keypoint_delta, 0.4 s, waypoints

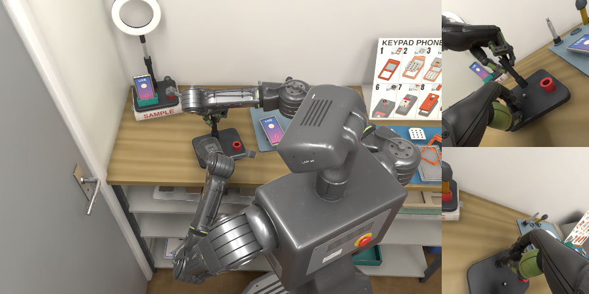R -80 1041 942, 0 100 0, 55 0 83, 10, tips 15 35 124, 24 57 125, 6 63 125, -10 43 56, -22 42 51. L -83 1116 847, -9 96 28, 31 30 -90, 3, tips 15 -39 123, 24 -56 125, 6 -56 125, -10 -40 66, -22 -39 60. Base. Camera 1148, -4 78 62, 100 5 0

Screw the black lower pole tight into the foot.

R500500501508500493493500509t500498500i500503500m500502500r500500500l501500500 L500516500505506479494497513t500518504i500500500m500500500r500500500l500500500 B500500500
